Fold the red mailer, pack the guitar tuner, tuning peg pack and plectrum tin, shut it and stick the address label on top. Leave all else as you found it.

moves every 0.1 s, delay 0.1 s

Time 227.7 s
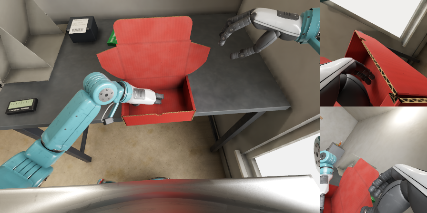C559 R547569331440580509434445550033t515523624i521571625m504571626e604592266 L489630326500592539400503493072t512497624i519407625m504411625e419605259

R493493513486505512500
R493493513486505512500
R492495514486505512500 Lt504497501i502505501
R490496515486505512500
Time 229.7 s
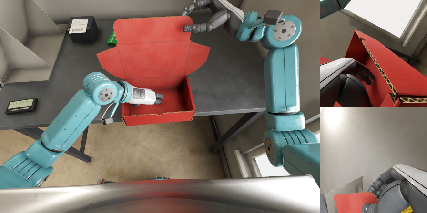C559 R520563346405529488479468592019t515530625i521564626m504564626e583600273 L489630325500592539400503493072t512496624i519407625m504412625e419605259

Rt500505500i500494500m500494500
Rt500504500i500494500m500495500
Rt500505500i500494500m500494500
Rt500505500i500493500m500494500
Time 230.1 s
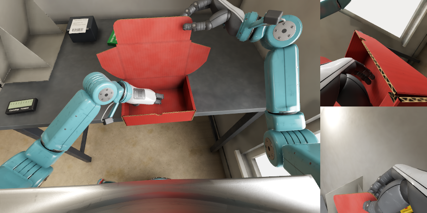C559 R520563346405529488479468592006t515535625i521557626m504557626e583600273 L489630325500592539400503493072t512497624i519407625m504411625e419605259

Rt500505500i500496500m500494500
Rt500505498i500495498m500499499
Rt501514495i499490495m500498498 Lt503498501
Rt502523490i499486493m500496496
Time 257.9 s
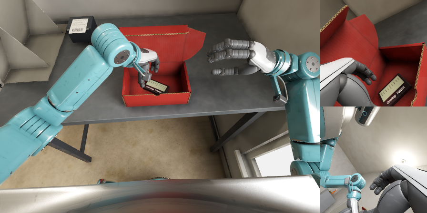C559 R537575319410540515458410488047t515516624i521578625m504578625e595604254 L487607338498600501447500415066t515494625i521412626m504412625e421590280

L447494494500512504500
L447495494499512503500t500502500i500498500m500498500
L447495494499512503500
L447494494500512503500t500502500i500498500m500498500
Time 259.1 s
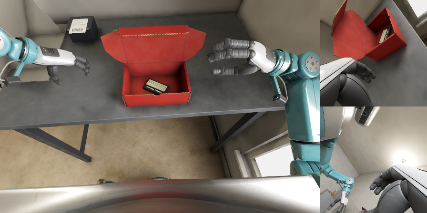C559 R537575319410540515458410488047t515516624i521578625m504578625e595604254 L422607340486597518413497451080t515501625i522406626m504406625e382576258

L460520524511509503500
L462519522510508503500
L476512514507505502500
hold
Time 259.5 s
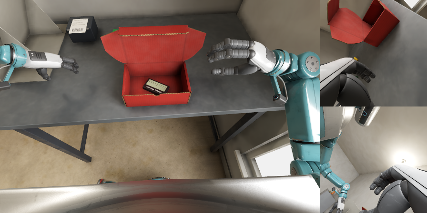C559 R537575319410540515458410488047t515516624i521578625m504578625e595604254 L408614349486594532408501460084t515503625i522404626m504404625e382577257

L500501500
L500500500500500501500
L500500500
hold
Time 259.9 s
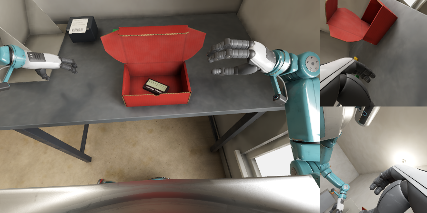C559 R537575319410540515458410488047t515516624i521578625m504578625e595604254 L407614349486593533408500460084t515503625i522404626m504404625e382577257

R500500499
R500499498 L501499500
R500499498
hold
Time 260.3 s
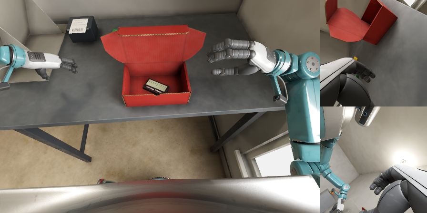C559 R537574319410540515458410488047t515516624i521578625m504578625e595604253 L408614349486593533408500460084t515503625i522404626m504404625e382577257

hold
hold
B502502495
B505507484
B510513471
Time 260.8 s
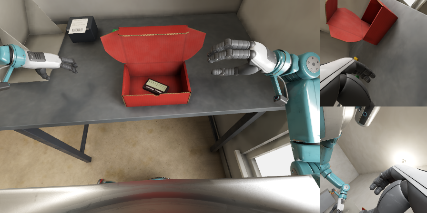C559 R537574319410540515458410488047t515516624i521578625m504578625e595604253 L408614349486593533408500460084t515503625i522404626m504404625e382577259

B515518458
B519523446
L500501501 B522526437
B524529431
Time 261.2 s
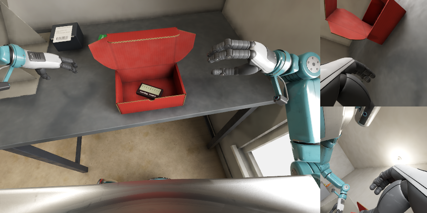C559 R537574319410540515458410488047t515516624i521578625m504578625e594604252 L408614349486593533408500460084t515503625i522404626m504404625e382577262

B526530428
B526530427
B526529429
B524528434
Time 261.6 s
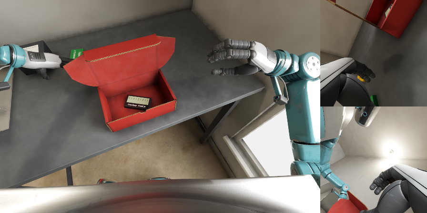C559 R537574319410540515458410488047t515516624i521578625m504578625e595604252 L408614349486593533408500460084t515503625i522404626m504404625e382577262

B521525442
B517520452
B512515463
B508510476
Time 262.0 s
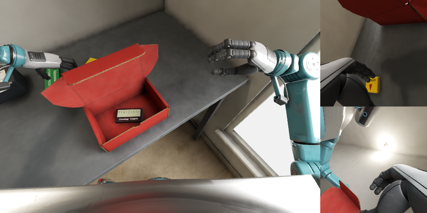C559 R537574319410540515458410488047t515516624i521578625m504578625e595604252 L408614349486593533408500460084t515503625i522404626m504404625e382577259

B503504490
hold
hold
hold
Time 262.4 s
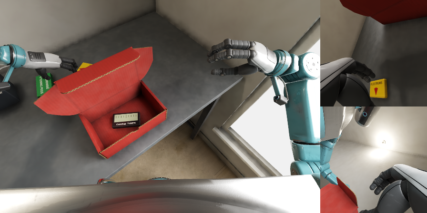C559 R537574319410540515458410488047t515516624i521578625m504578625e595604253 L408614349486593533408500460084t515503625i522404626m504404625e382577257

hold
L484500500
L468500499
L460500499
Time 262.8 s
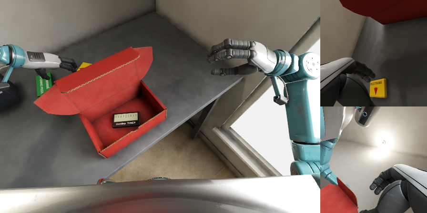C559 R537574319410540515458410488047t515516624i521578625m504578625e595604253 L403614349486593533408500460084t515503625i522404626m504404625e381576257

L459500499
L460500499
L463500499
L477500499
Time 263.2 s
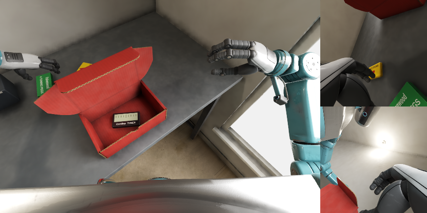C559 R537574319410540515458410488047t515516624i521578625m504578625e595604253 L386614349486593533408500460084t515503625i522404626m504404625e380573257

hold
hold
hold
L499511500t500499500i500501500m500501500
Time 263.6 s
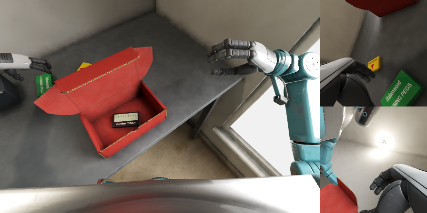C559 R537574319410540515458410488047t515516624i521578625m504578625e595604253 L383614349486593533408500460084t515503625i522404626m504404625e380573258

L498522500t500497500
L499527500t500499500m500502500
L499527499500499500500t500498500i499501500
L499523499t500494500i499504500m500503500
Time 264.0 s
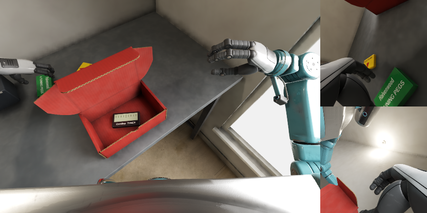C559 R537574319410540515458410488047t515516624i521578625m504578625e595604253 L382623349486593533408500460081t515501625i522405626m504405625e382576258

L500518500t500497500m500503500
L500510500t500498500i500501500m500502500
Li501500500m500502500
Lt500498500i500501500m500501500
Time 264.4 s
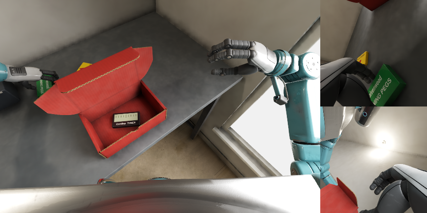C559 R537574319410540515458410488047t515516624i521578625m504578625e595604253 L382629348485593533409500460074t515497625i521408626m504408625e384578258

Lt500494500i500504500m500502500
Lt500497500i500503500m500505500
Lt500497500i500503500m500505500
Lt500497500i500503500m500505500
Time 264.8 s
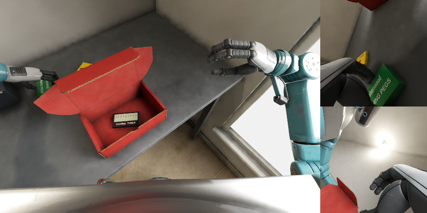C559 R537574319410540515458410488047t515516624i521578625m504578625e595604253 L382629348485593533409500460067t515493625i521411626m504412625e383578258

Li500503500m500505500
Lt500497500i500504500m500505500
Lt500497500i500504500m500505500
Lt500497500i500504500m500505500
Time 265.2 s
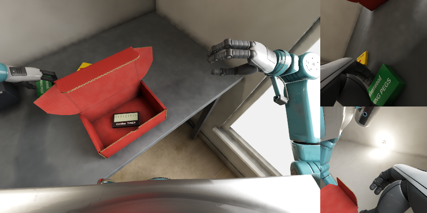C559 R537574319410540515458410488047t515516624i521578625m504578625e595604253 L382629348485593533409500460058t515490625i521416626m504418625e383578258

Lt500497500i500504500m500505500
Lt500502500i500504500m500499500
Li500504500m500499500
Li500505500
Lt500496500i500502500m500502500
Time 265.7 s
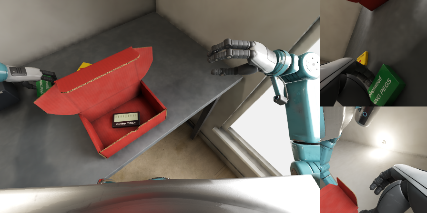C559 R537574319410540515458410488047t515516624i521578625m504578625e595604253 L382629348485593533409500460057t515491625i521420626m504418625e383578258

Lt500491499i500503499m500504499
L500499500t501487499i500505499m500505499
L500494500t501489499
L500488500t500489499i500508499m500505499
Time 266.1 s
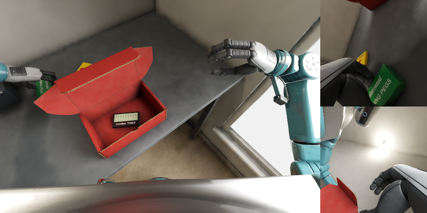C559 R537574319410540515458410488047t515516624i521578625m504578625e595604253 L382629348485593533409500460054t515489624i521420625m504420625e383578258

L500480500
L500474500
L500471500
L500473500
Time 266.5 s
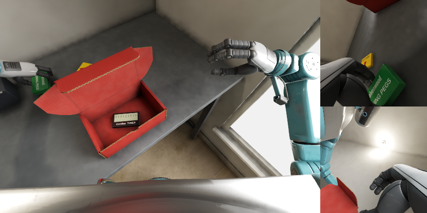C559 R537574319410540515458410488047t515516624i521578625m504578625e595604253 L382620348485593533409500460053t515489624i521421625m504421625e381574257

L500482500
hold
hold
hold
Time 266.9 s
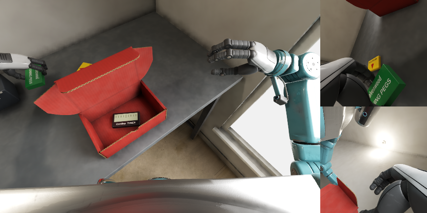C559 R537574319410540515458410488047t515516624i521578625m504578625e595604253 L382614348485593533409500460053t515489624i521421625m504421625e380573257

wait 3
L499500500
hold
L500500500
hold
L503500500
L516500500
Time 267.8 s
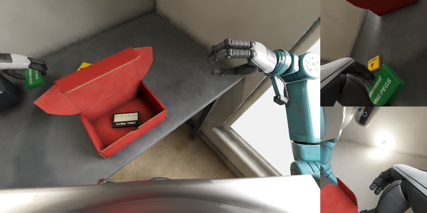C559 R537574319410540515458410488047t515516624i521578625m504578625e595604253 L382614348485593533409500460053t515489624i521421625m504421625e380573257

L531500501
L539499502
L540499502
L539500501e503504501
